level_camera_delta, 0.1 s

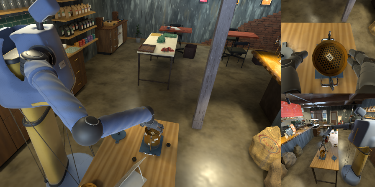R 116 957 1024, 17 83 54, 95 0 -31, 127, tips 0 -75 177, 15 75 179, -15 75 178. Base. Camera 1146, 2 53 85, 100 -3 0

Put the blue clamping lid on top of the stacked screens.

R464473512495491500491t500505500i500489500m500503500 B500500500
